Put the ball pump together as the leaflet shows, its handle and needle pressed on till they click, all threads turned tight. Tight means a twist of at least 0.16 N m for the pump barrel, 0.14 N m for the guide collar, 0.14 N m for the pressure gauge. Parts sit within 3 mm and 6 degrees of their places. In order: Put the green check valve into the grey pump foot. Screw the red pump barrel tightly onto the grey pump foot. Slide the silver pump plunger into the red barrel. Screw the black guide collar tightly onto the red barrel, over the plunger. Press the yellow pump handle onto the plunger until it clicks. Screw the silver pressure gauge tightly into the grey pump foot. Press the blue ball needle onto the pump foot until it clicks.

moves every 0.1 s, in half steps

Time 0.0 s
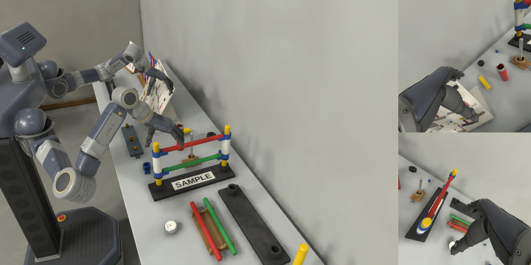C536 R467669466500600500597500526096t515488623i521606624m504606625r487607622l472604602e408663404 L450684588500600500403500474096t515512623i521394624m504394625r487393622l472396602e373675623

R498498500 L498498500
R498494500 L498494500
R498482500e502484502 L498484500e500484500
R496468500e500468500 L498468500e500470500
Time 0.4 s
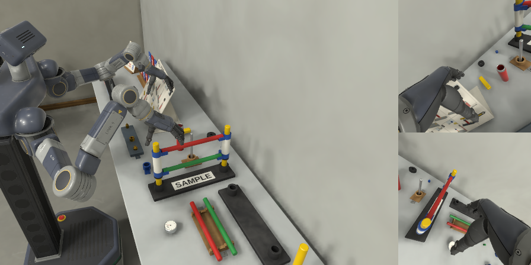C536 R468666466500600500597500526096t515488623i521606624m504606625r487607622l472604602e408661405 L450682588500600500403500474096t515512623i521394624m504394625r487393622l472396602e373673623

R496456500e502458502 L496454500e502460498
R496446500e504452504 L496446500e504454498
R498448500e504452504 L498448500e502452500
R498456500e502458502 L498458500e502458500
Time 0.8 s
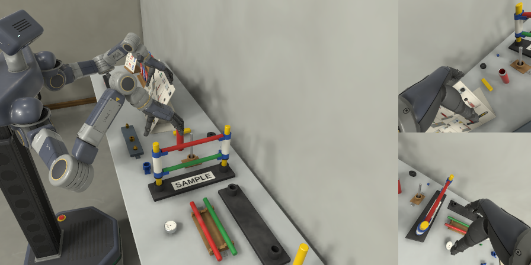C536 R467655466500600500597500526096t515488623i521606624m504606625r487607622l472604602e409651405 L450671588500600500403500474096t515512623i521394624m504394625r487393622l472396602e373663623

R498464500e502466502 L498466500e500468500
R498466500e502466502 L498466500e500466498
R498462502e502462502 L498460500e500460500
R496460500e502460502 L496458500e500460500
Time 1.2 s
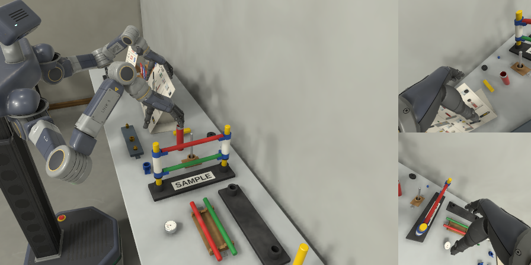C536 R467647466500600500597500526096t515488623i521606624m504606625r487607622l472604602e409643405 L450663588500600500403500474096t515512623i521394624m504394625r487393622l472396602e373655623

R496460500e502462502 L496460500e500462500
R498468500e500468500 L498470500e498468500
R498484500e500480500 L498484500e498482500
hold
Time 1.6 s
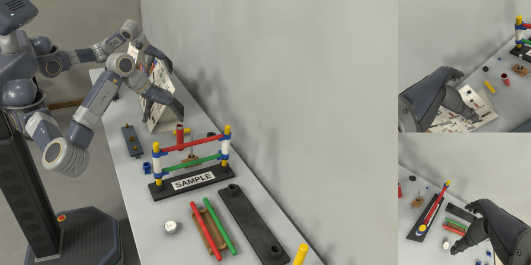C536 R467642466500600500597500526096t515488623i521606624m504606625r487607622l472604602e408636404 L450657588500600500403500474096t515512623i521394624m504394625r487393622l472396602e373648623

hold
hold
hold
hold
Rm500497500
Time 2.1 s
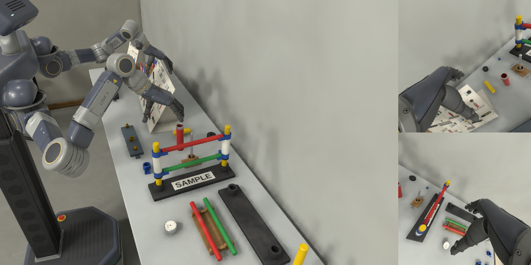C536 R467642466500600500597500526096t515488623i521606624m504606625r487607622l472604602e408636404 L450658588500600500403500474096t515512623i521394624m504394625r487393622l472396602e373648623

Ri498500500m500480498r500487501l500497502
Ri496500500m501453483r500460494l502476507
R498498500i495500500m502445459r502440468l506444494
Rm502462455r503451451l507440465
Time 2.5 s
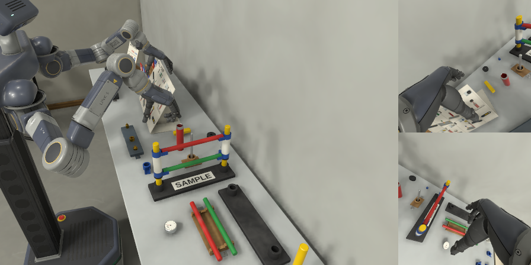C536 R467642466500600500597500526078t515488623i517606624m505558606r487563612l474574609e408636404 L450658588500600500403500474096t515512623i521394624m504394625r487393622l472396602e373648623

Ri498500500m501486469r503477455l504464454
Rl501493468
Rm500500496r500500492l500501486
Rt500501500i500498500r500500497
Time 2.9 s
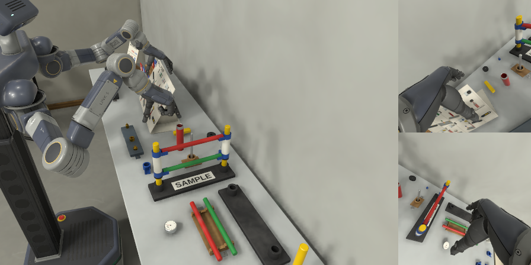C536 R467642466500600500597500526071t515488623i515605624m506544575r490540568l478539562e408636404 L450658588500600500403500474096t515512623i521394624m504394625r487393622l472396602e373648623

Rt500510501i500490501l501500497 L486502507
Rt500514501i500487501 L469504516
Rt500515501i500485501 L446508527
Rt500513500i500486500 L424510539
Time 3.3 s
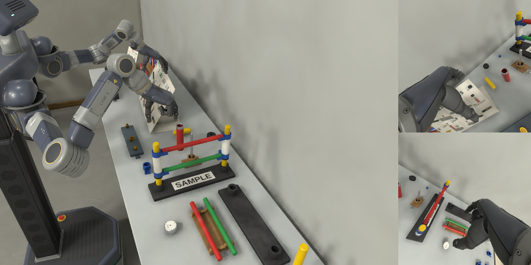C536 R467642466500600500597500526047t515503624i515589625m506544575r490540566l479539560e408636404 L442659592500600500403500474096t515512623i521394624m504394625r487393622l472396602e367651626

Rt500513500i500487500 L413512545
Rt500513500i500488500 L409514546e419532525
Rt500512500i500488500 L409514546e409526524
Rt500510500i500495500 L409514546e393514522
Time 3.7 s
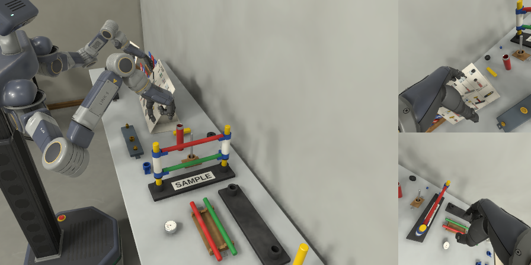C536 R467642466500600500597500526024t515519624i516573625m506544574r490540566l479539560e408636404 L422662602500600500403500474096t515512623i521394624m504394625r487393622l472396602e349658632

Rt500507500i500495500 L409516546e393518512
Rt500502500 L407516546e400530498
Ri500499500 L411514545e393522492
Rt501511498i501488498m500500498r500501498l500500499 L414512543e393514486
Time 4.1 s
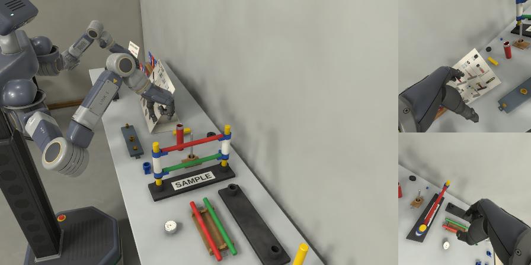C536 R467642466500600500597500526019t515523624i516570625m506544574r490540566l479539560e408636404 L405666611500600500403500474096t515512623i521394624m504394625r487393622l472396602e324663632

Rt500502500i500498500m500500499r500501500l499500500 L430510534e421516481
Ri499501500m500500501l500500501 L451508523e453518483
Rm500500501l500500501 L475504514
hold
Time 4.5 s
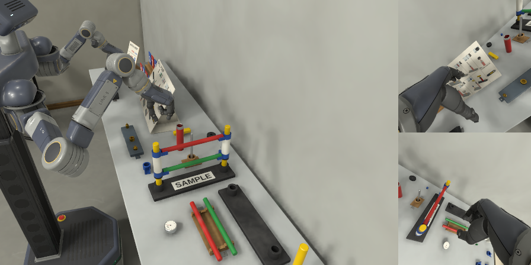C536 R467642466500600500597500526016t515525624i515569625m506544574r490541566l479539560e408636405 L393667617500600500403500474096t515512623i521394624m504394625r487393622l472396602e312667628

Rt500499500 L498498500
hold
hold
hold
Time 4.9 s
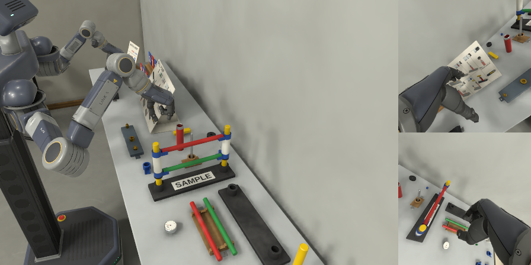C536 R467642466500600500597500526016t515525624i515569625m506544574r490541566l479539560e408636405 L393667617500600500403500474096t515512623i521394624m504394625r487393622l472396602e312667628

R496498498
R496498498 L496498498
R496498498
hold
hold
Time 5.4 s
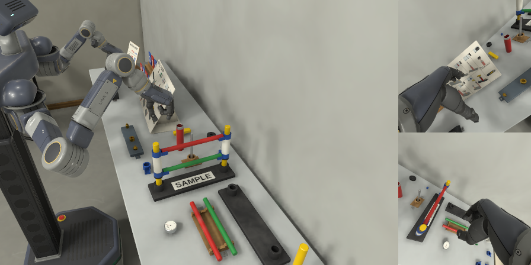C536 R467642466500600500597500526016t515525624i515569625m506544574r490541566l479539560e408636404 L393667617500600500403500474096t515512623i521394624m504394625r487393622l472396602e312667628

hold
B502496501
B505486504
B510474508
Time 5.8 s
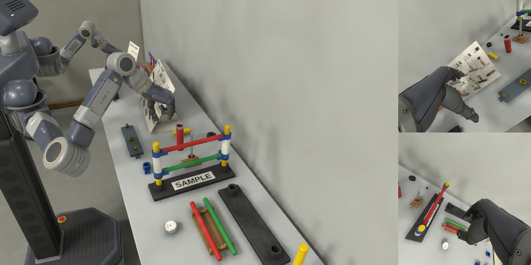C536 R469641465500600499596500527016t515525624i515569625m506544574r490541566l479539560e410636403 L394668615500600499404500473096t515512623i521394624m504394625r487393622l472396602e313667626

B514462512
B518453515
B521447517
B523443517
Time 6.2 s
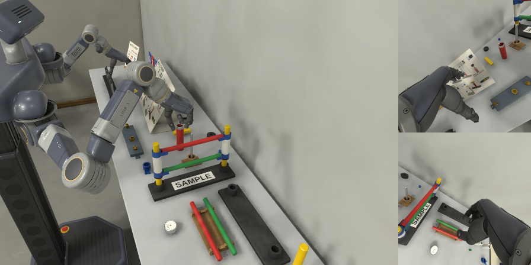C536 R485642451500600500595500531016t515525624i515569625m506544574r490541566l479539560e427637390 L403667599500600500405500469096t515512623i521394624m504394625r487393622l472396602e320666609

B523442518
B522445518
B520450516
B517456513
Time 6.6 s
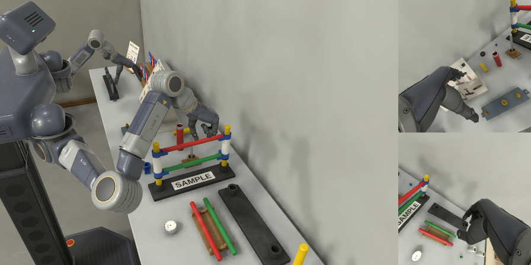C536 R504642439500600500593500536016t515525624i515569625m506544574r490541566l479539560e449636374 L414667582500600500407500464096t515512623i521394624m504394625r487393622l472396602e330667588

B513465511
B509477508
B504489504
hold
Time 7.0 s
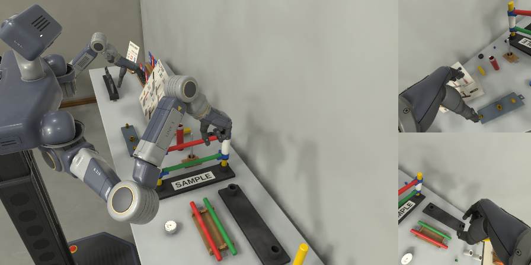C536 R510642435499600500592500538016t515525624i515569625m506544574r490541566l479539560e459636368 L418667576500600500408500462096t515512623i521394624m504394625r487393622l472396602e335667578

hold
hold
hold
hold
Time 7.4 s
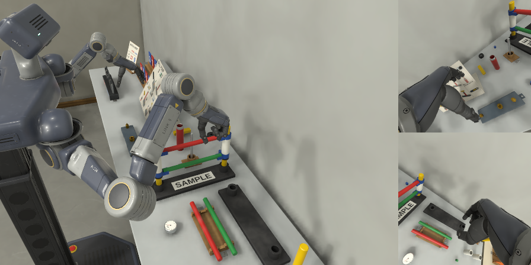C536 R509642436500600500592500538016t515525624i515569625m506544574r490541566l479539560e459636368 L417667577500600500407500462096t515512623i521394624m504394625r487393622l472396602e335667578

hold
hold
hold
R497514490500506500500
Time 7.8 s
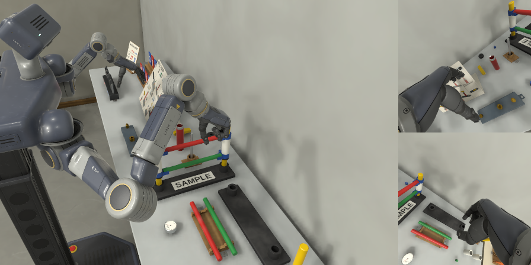C536 R510642436500600500593500538016t515525624i515569625m506544574r490541566l479539560e459636368 L417667577500600500407500462096t515512623i521394624m504394625r487393622l472396602e335667578

R500534474500514500500
R501554454500520500500
R500570442500526500500
R496580436500532500500e454550463
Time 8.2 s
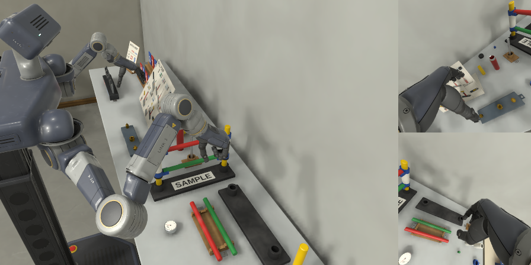C536 R510653427500600500597500524016t515525624i515569625m506544574r490541566l479539560e454645363 L417667577500600500407500462096t515512623i521394624m504394625r487393622l472396602e335667578

R492580433500534500500e448548463
R491580431500532500500
R488580433500532500500
R488580433498532500500
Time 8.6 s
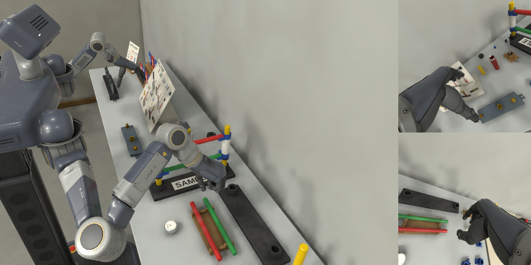C536 R508671413500600500600500499016t515525624i515569625m506544574r490541566l479539560e442656356 L417667577500600500407500462096t515512623i521394624m504394625r487393622l472396602e335667578

R489580431498532500500e441548482
R489578431500532500500e441544486
R488578433500532500500e442546492
R490580433498532500500e446548498
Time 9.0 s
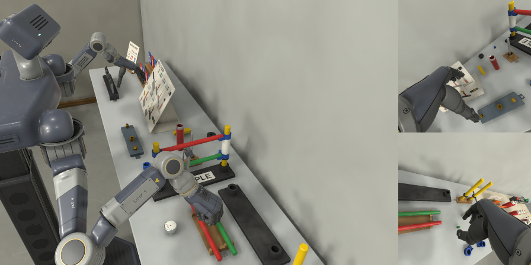C536 R506692396500600500596501472016t515525624i515569625m506544574r490541566l479539560e429667353 L417667577500600500407500462096t515512623i521394624m504394625r487393622l472396602e335667578

R492582433498532500500e452544505
R492582433500534500500e453542507
R494580433500534500500e457540511
R498582436498532500500e467538514
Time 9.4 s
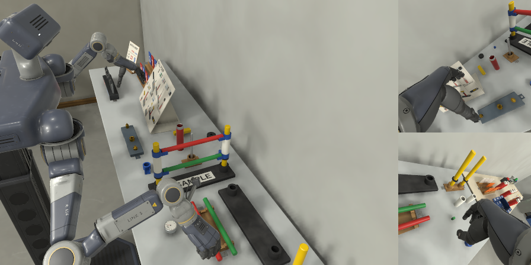C536 R505710381499600500586501449016t515525624i515569625m506544574r490541566l479539560e418677354 L417667577500600500407500462096t515512623i521394624m504394625r487393622l472396602e335667578

R504584436498532500500e477534517
R514584441500532500500e493532520
R524582447500532498500e511526523
R542570465498530498500
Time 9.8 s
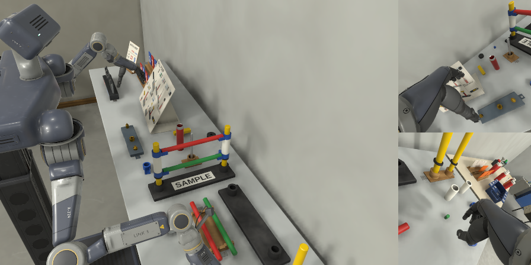C536 R510728369500600500571501429016t515525624i515569625m506544574r490541566l479539560e416684359 L417667577500600500407500462096t515512623i521394624m504394625r487393622l472396602e335667578

R555556484498528500500
R550536499500520500500
R536522508500514498500
R518520505
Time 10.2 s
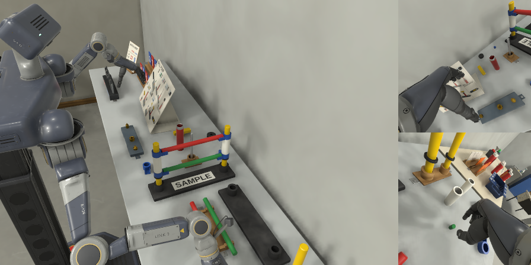C536 R520737369500600500560500420016t515525624i515569625m506544574r490541566l479539560e427685364 L418667577500600500407500462096t515512623i521394624m504394625r487393622l472396602e335667578

R504526502
R500518500
hold
R498500500500500500500
hold
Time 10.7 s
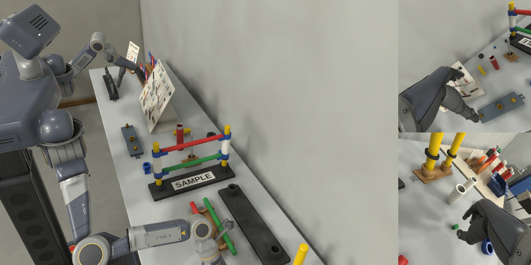C536 R520740369500600500560500420016t515525624i515569625m506544574r490541566l479539560e428687365 L417667577500600500407500462096t515512623i521394624m504394625r487393622l472396602e335667578

R498500502
R500512506e506498500
R501526508
R500532506
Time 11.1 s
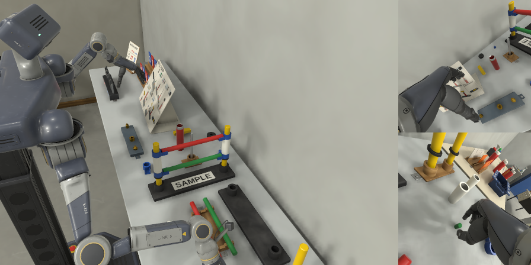C536 R520744370500600500560500420016t515525624i515569625m506544574r490541566l479539560e429687366 L417667577500600500407500462096t515512623i521394624m504394625r487393622l472396602e335667578

R498530504
R498516500
hold
hold
Rt500504500i500497500
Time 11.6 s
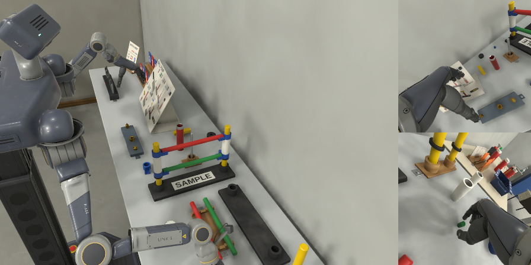C536 R520747370500600500560500420016t515525624i515569625m506544574r490541566l479539560e428688367 L417667577500600500407500462096t515512623i521394624m504394625r487393622l472396602e335667578

Rt500505500i500496500
Rt500505500i500496500
Rt500504500i500496500
Rt500504500i500496500
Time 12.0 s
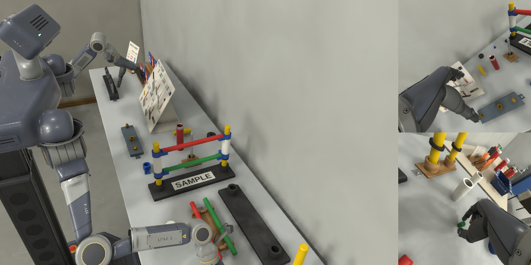C536 R520747370500600500560500420009t515530624i515565625m506544574r490541566l479539560e428688367 L417667577500600500407500462096t515512623i521394624m504394625r487393622l472396602e335667578

Rt500504500i500496500
Rt500504500i500496500
Rt500504500i501496500
Rt500502500i501495500
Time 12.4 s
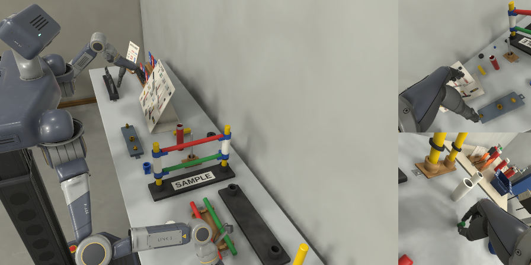C536 R520747370500600500560500420003t515534625i516561626m506544574r490541566l479539560e428688367 L417667577500600500407500462096t515512623i521394624m504394625r487393622l472396602e335667578

Rt500503499i500496499r500500499l500500499
Rt501508497i501493497m500500498r500500497l500500497
Rt501512496i501490496m500500497l501500497
Rm500500497r500500497
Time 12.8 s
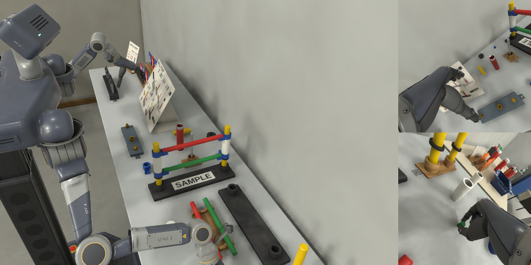C536 R520747370500600500560500420001t516535624i516559625m506544572r490541564l479539558e428688367 L417667577500600500407500462096t515512623i521394624m504394625r487393622l472396602e335667578

Ri502490497m500500497r500500497l501501497
Rm500500497
Rm500500497r500500497l500500498
Rm500500497r500500497l500500498
